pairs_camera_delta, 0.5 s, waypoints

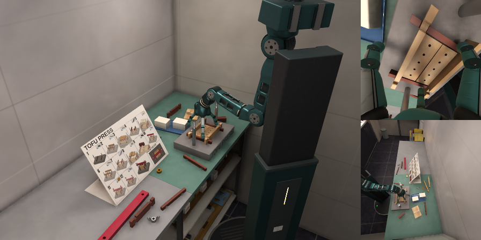R 124 44 1685, 4 86 51, 84 25 -48, 148, tips 0 -89 150, 77 44 150, -78 45 150. Base. Camera 1001, -1 -85 -53

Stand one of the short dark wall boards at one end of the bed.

position x=+0 y=-33 z=-20 index index_x=+0 index_y=+0 index_z=+0 middle middle_x=+0 middle_y=+0 middle_z=+0 | base forward=+0 left=+0 turn_left=+0.0
